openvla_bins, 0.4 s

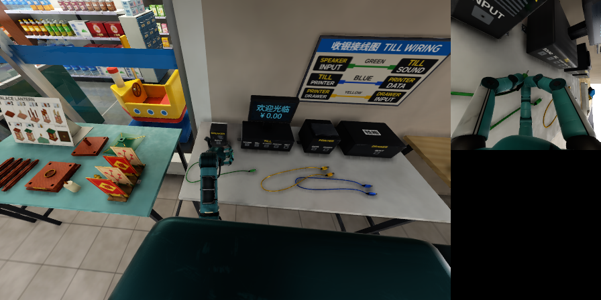R 25 22 775, 61 -7 79, 79 6 -61, 4, tips 0 -13 151, 5 3 147, -10 6 151. Base. Head -85 50. Camera 1488, 0 -64 -77

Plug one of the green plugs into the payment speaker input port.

87 119 136 133 69 57 0 128 128 128 128 128 128 128 128 128 128 128 128 128 128
